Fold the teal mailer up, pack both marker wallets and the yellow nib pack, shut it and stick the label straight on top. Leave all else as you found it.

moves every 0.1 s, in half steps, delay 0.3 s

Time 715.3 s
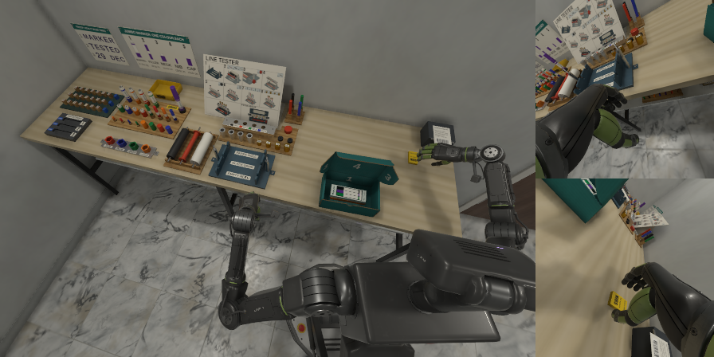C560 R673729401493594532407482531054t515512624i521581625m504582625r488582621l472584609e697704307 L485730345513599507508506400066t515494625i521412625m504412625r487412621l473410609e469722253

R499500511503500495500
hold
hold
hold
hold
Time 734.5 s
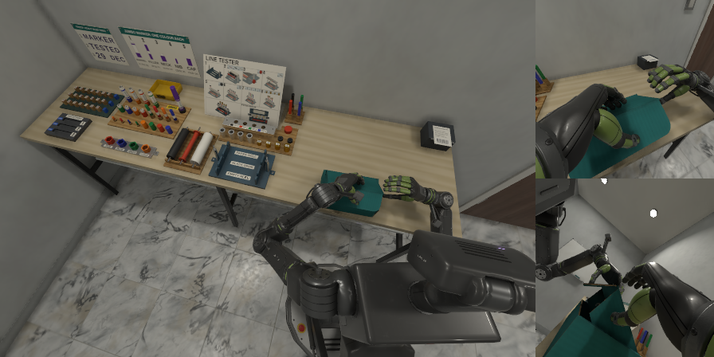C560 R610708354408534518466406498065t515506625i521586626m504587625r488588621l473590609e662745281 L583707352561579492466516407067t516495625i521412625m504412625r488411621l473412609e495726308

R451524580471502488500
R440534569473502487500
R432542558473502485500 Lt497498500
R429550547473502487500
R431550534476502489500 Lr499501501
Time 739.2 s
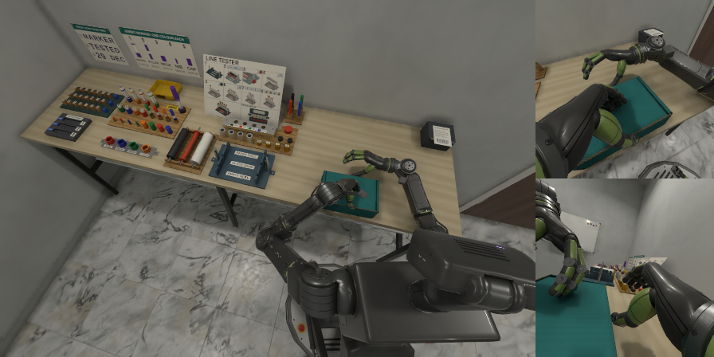C560 R585723389419559494445429544066t515506624i521587626m504587625r488588621l473590609e655731313 L583720352548586482465499406067t514494625i521412626m504412626r487416621l473409609e498726310

R562432483
R538458488 L499498498
hold
hold
hold
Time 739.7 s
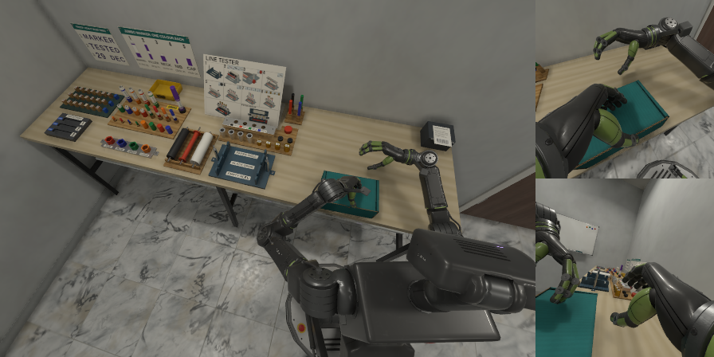C560 R599708388419559494445429544066t515506624i521587626m504587625r488588621l473590609e664726315 L583715352548586481465499406067t514494625i521412626m504412626r487412622l473409609e499724312

R499498498
Rt500498500i499503500m500495499r500499500
Rt500492501i498509501m500479490r500484496l501492502
Rt500486500i496514499m501464472r501464481l503470498
Rt500485499i495514498m502465460r502457458l507450476
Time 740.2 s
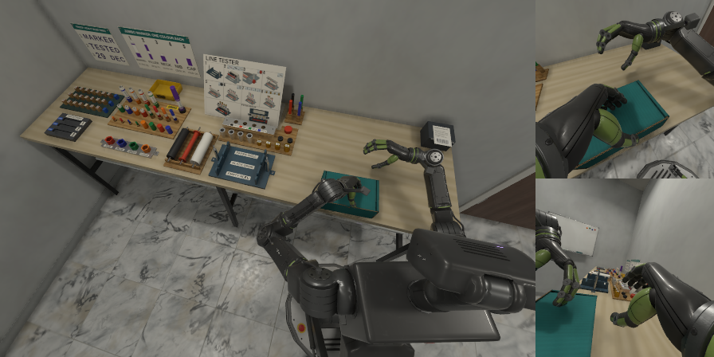C560 R601706388419559494445429544066t515506624i521587626m504587625r488588621l473590609e665726315 L583715352548586481465499406067t514494625i521412626m504412626r487411622l473409609e499724312

Rt500490498m503480462r502472455l505460456
Rm501493482r501489470l502482459
Rm500498493r501498489l499500477
Rm500500496l499502492
Rr500500498l500500495
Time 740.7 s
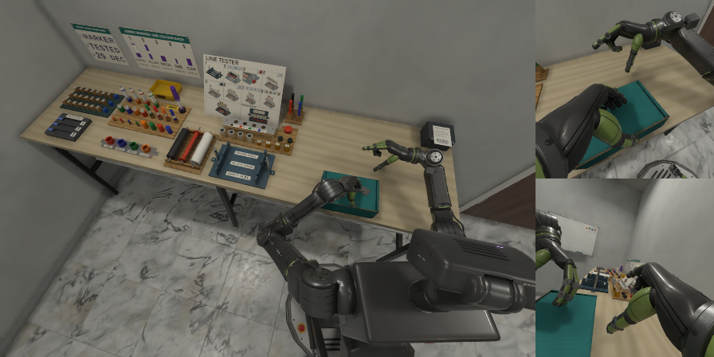C560 R601706388419559494445429544071t515489623i515605624m506544580r490541576l479537576e665726315 L583715352548586481465499406067t514494625i521412626m504412626r487411622l473409609e499724312

Rr500500495l501500496
hold
Rr500500498
R513498500502506499500t500515502i500485502r500500499 L483494499
R544500505505520496500t500517502i500483502 L450488501
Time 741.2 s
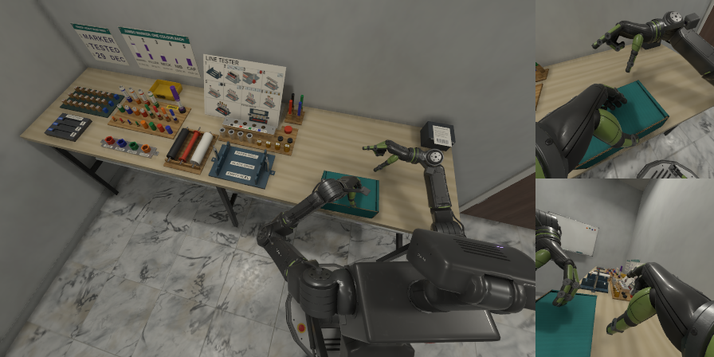C560 R601706388419559494445429544072t515488623i515605624m506544574r490540567l478539560e665726315 L583715352548586481465499406067t514494625i521412626m504412626r487411622l473409609e499724312

R565502507509532495500t500514501i500486501 L423484503
R569502508511536495500t500509500i500490500 L415480503
R570502510508536493500t500509499i500490499 L415480503499502498500
R571502512508536493500t500511500i500490500 L415482503
R569504512509534495500t500511500i500489500e531508459 L417482502e454484466
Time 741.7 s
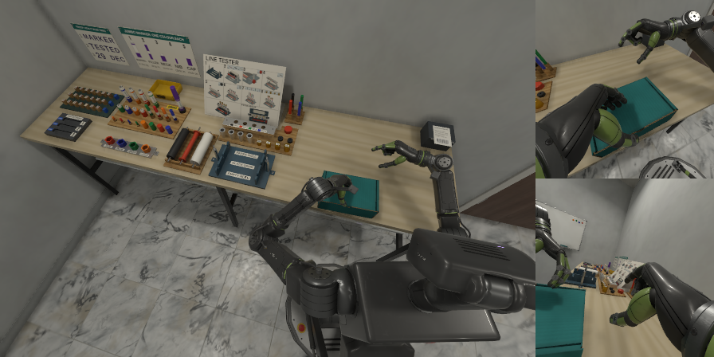C560 R611707391421561510451428549047t515505625i515588626m506544574r490540566l479539559e669728310 L571713352548586481465499406067t514494625i521412626m504412626r487411622l473409609e491722309

R571504512509534495500t500510500i500488500 L415480503
R568502510509534495500t500509500i500488500 L434484502
R569502512511534495500t500510500i500494500 L466492500
R569504512510536493500t500503500
R571504512508536493500t501508498i501490497m500500499r500500499 L502498499501502502500
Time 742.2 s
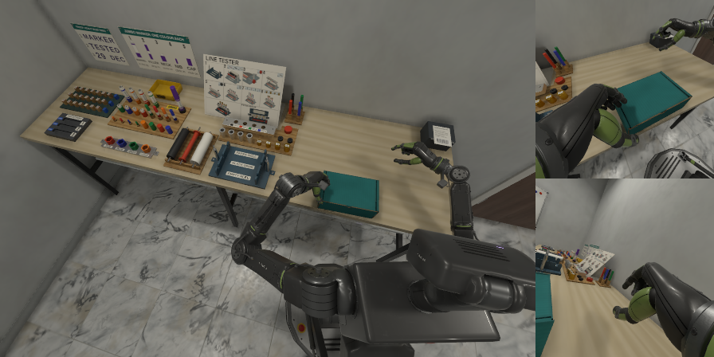C560 R631709396433563540466426558023t515520625i515571626m506544574r490540566l479539559e678730298 L548708353549585481465499407067t514494625i521412626m504412626r487411622l473409609e477718299

R569504512509534495500t500503500i500498500m500499500r500501500 L502498499
R567504513509534495500t501508498i501493498m500500499r500500499 L501498498500500500500
R567504513508536493500t501514496i502488496m500500497r500500497l500500498
R567502513508536493500t499499501i499503501m500500501r500500501l500500501 L499498498
R567504513509536495500r500500501l500500501
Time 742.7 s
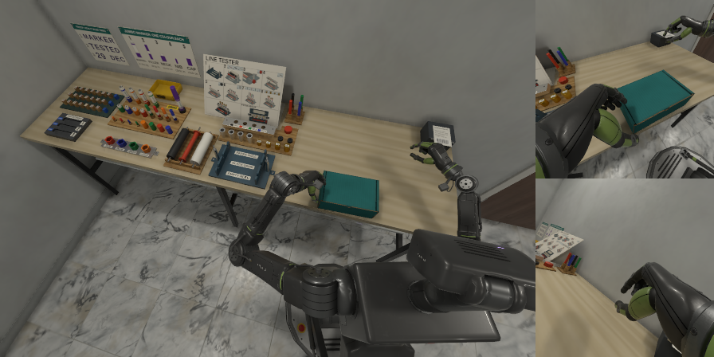C560 R652710401454561565481422560009t515529624i516562625m506543574r490540566l479539559e681733289 L546708354548585480464499407067t514494625i521412626m504412626r487411622l473409609e474716298

R567506513509534495500t499492502m500500502r500500502
R569506514508536493500
R569504514510536493500i500501500
R565504515510536493500
R567504515509536495500
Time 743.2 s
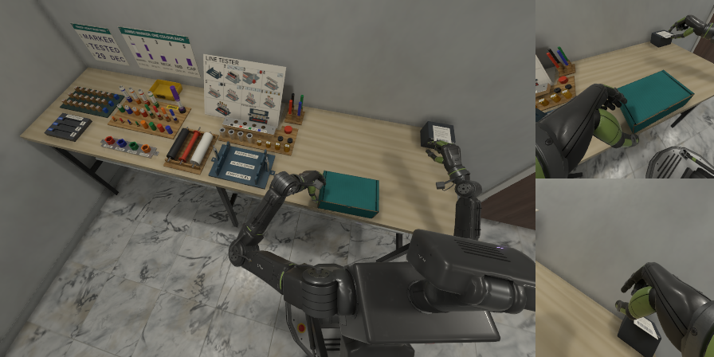C560 R671712406482557580497418557009t515530624i515564626m506543575r490540566l478539560e678736286 L546708354548585480464499407067t514494625i521412626m504412626r487411622l473409609e475716298

R567504515509536495500
R567504515508536493500
R554504513506528494500
R526502504503516497500
hold
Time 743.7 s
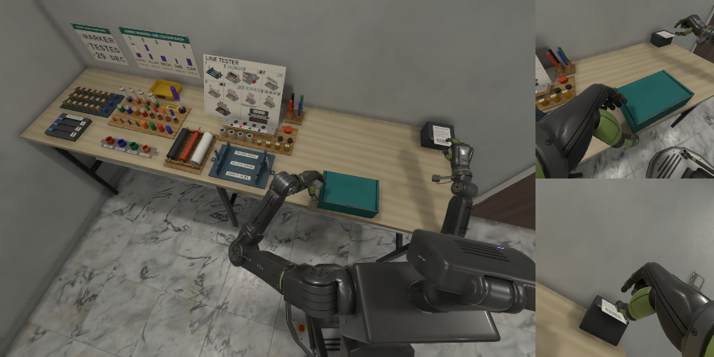C560 R691714411513550586510413549010t515530624i515564626m506543574r490540566l478539560e666741291 L546708354548585480464499407067t514494625i521412626m504412626r487411622l473409609e475716298

hold
R499496498
R500508500
R499530502
R495548504500498500500
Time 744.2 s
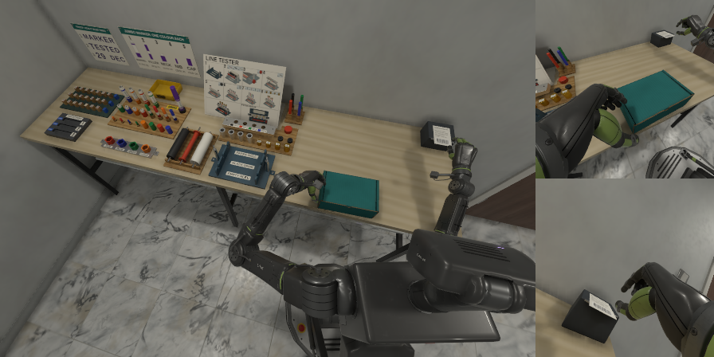C560 R697714413523547585513412546010t515530624i515564626m506543574r490540566l478539560e659741295 L546708354548585480464499407067t514494625i521412626m504412626r487411622l473409609e475716298

R501498498500500500500
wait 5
L501494498
R502500499e503492495 L501488498e500490500
Re504482493 L501480498e499482498
R499498498e507476488 L499474498e499474498
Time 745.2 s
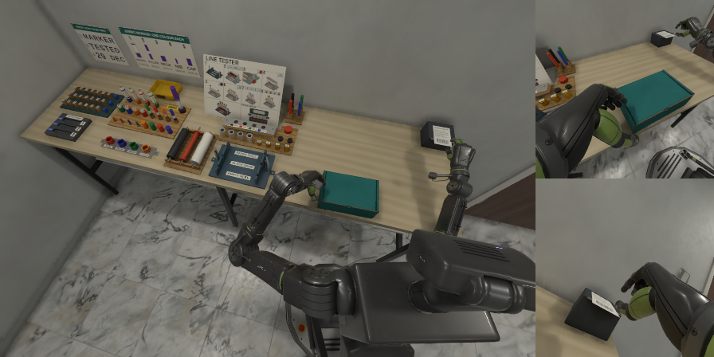C560 R696716413523547585513412545010t515529624i515564626m506543574r490540566l478539560e660741294 L546708354548585480464499407067t514494625i521412626m504412626r487411622l473409609e475716298

Re508470485 L499468498e499468498
Re510466486 L499464498e500464500
Re512464486 L499462498e500464500
Re513464488 L499462498e500464500
R500498500e512464490 L501464498e500464500
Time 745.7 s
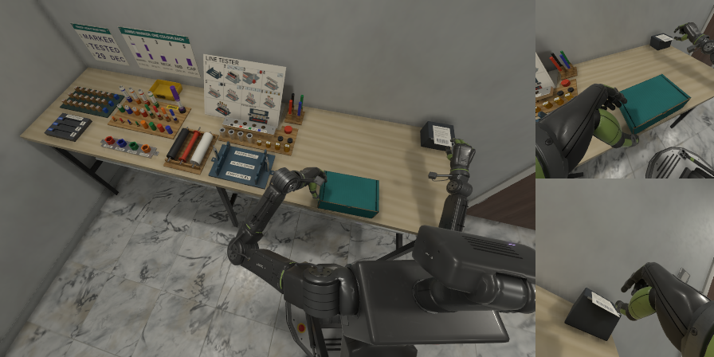C560 R697716413523547585513412545010t515529624i515564626m506543574r490540566l478539560e661736292 L546701354548585480464499407067t514494625i521412626m504412626r487411622l473409609e474711298

Re510466493 L501466498e500468500
R499496498e508472493 L499472498e502474499
Re505480496 L499480498e502482499
L499488498e500490500
hold
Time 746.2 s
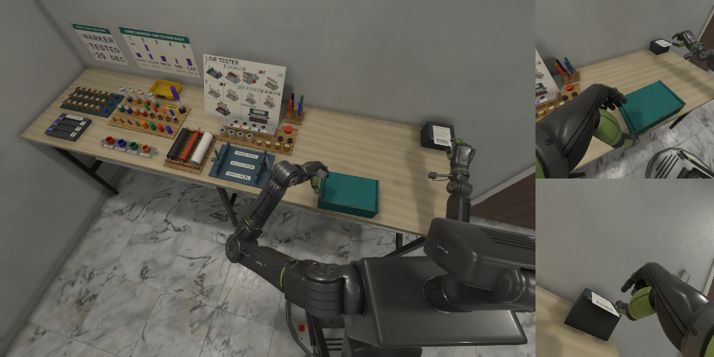C560 R697716413523547585513412545010t515529624i515564626m506543574r490540566l478539560e664726289 L546691354548585480464499407067t514494625i521412626m504412626r487411622l473409609e474701298

hold
R501518504
R502540508
R504544511
R505534515501498502500
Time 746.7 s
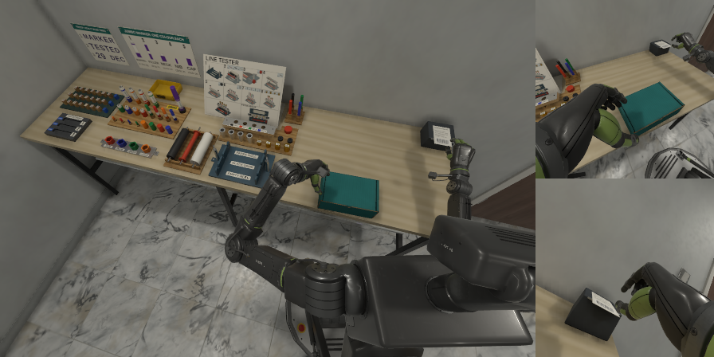C560 R697717413523547585513412545010t515529624i515564626m506543574r490540566l478539560e665724288 L546690354548585480464499407067t514494625i521412626m504412626r487411622l473409609e474698297

R506518519e525482520
R507510523500500500500e520480525
R508504525e513480529
R507502523e509482529
R504498513
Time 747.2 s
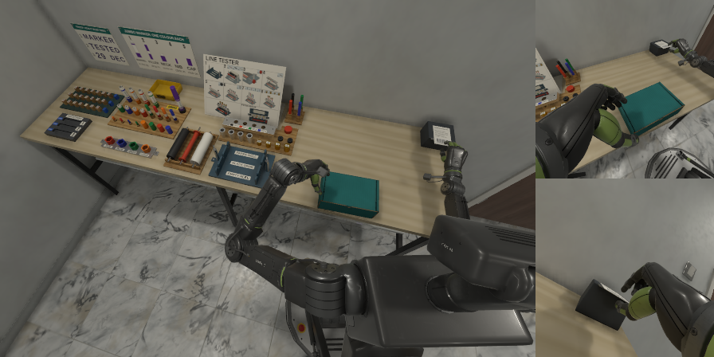C560 R698727418522547585513412545010t515529624i515564626m506543574r490540566l478539560e670721291 L546689354548585480464499407067t514494625i521412626m504412626r487411622l473409609e474698298

hold
hold
Rt500504500i500495500
hold
Rt500504500i500494500
Rt500503500i501494500
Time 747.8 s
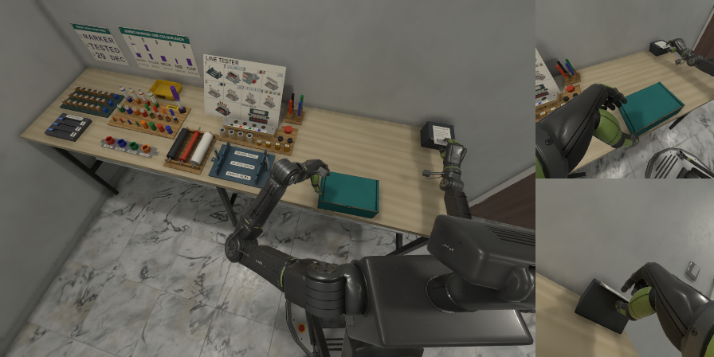C560 R699727422523547585513412545010t515530624i515564626m506543574r490540566l478539560e672717296 L546689354548585480464499407067t514494625i521412626m504412626r487411622l473409609e474698297

Rt500503500i501494500
Rt500503501i501494500
Rt500504500i501495499
Rt500505500i500498499
Rt500506500
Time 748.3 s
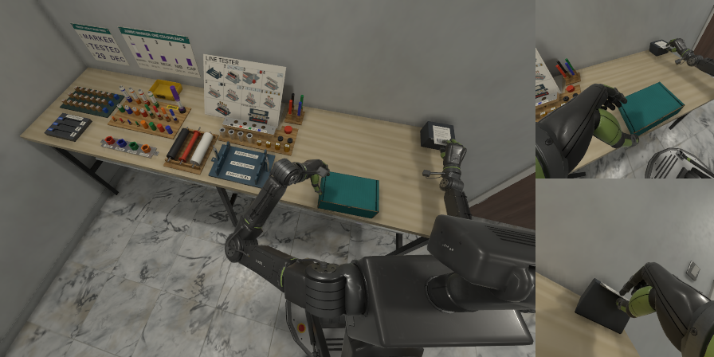C560 R699727422523547585513412546000t515535624i516555626m506543574r490540566l478539560e672717296 L546690354548585480464499407067t514494625i521412626m504412626r487411622l473409609e474698297

Rt500504499i501494499
Rt501506497i502489496m500500497r500501498l501500498
Rt501509496i503485495r500500497
Rt501510496m500500497r500500497l501500497
R499500498m500500497r500500497
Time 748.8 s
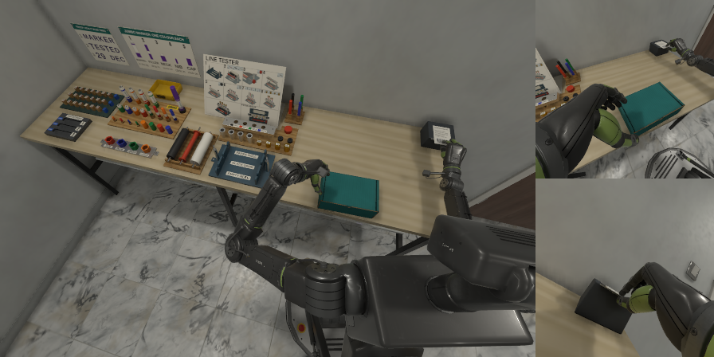C560 R699727422523547585513412545000t515539625i517553626m506543574r490540566l478539560e672717296 L546689354548585480464499407067t514494625i521412626m504412626r487411622l473409609e474698297

Ri500488495m500500497r500500497l500500498
Ri500488495m500500497r500500497l500500498
Rm500500497r500500497l500500498
hold
Rm500500497r500501497l500501498
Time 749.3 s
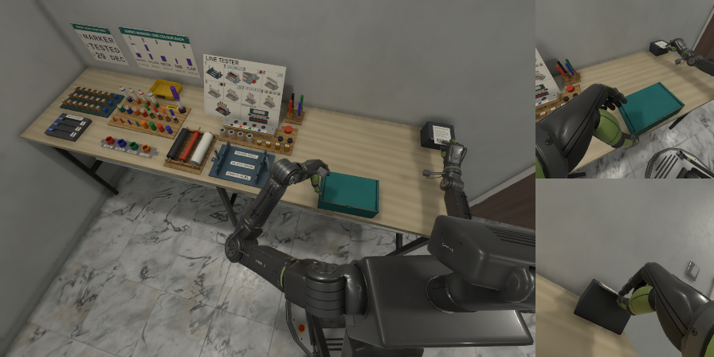C560 R699727422523547585513412545000t515539624i517552626m506543569r490540561l479539556e672717296 L546689354548585480464499407067t514494625i521412626m504412626r487411622l473409609e474698297

hold
hold
R499492496m500501498r499501499l500501498
R498484492
R496482489
